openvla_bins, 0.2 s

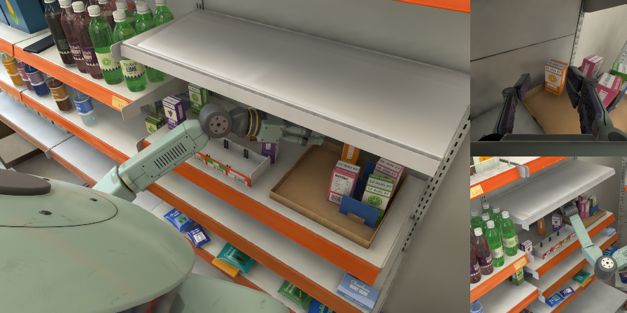R 192 -72 849, 96 4 27, 18 65 -74, 62. Base. Camera 1417, -4 -75 -67

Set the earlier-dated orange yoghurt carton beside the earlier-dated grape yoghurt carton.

141 125 129 128 149 147 132 128 128 128
